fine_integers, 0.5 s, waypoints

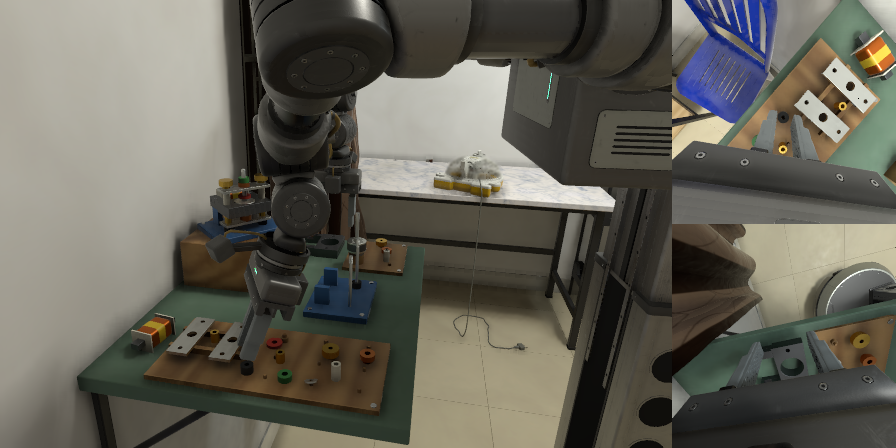R 465 -255 51, 0 0 -100, -99 10 0, 62. L 533 262 53, 33 14 -93, 39 -92 0, 21. Base. Camera 365 804 435, 9 -93 -35, -99 -10 2
46521,-25491,5118,21046,-23310,-27,6162,53267,26200,5299,-29628,-6031,-5471,2094,0,0,0

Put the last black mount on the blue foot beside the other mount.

46521,-25493,5121,21046,-23309,-26,6162,53259,26073,2435,-29628,-6031,-5469,2094,-1,0,-5
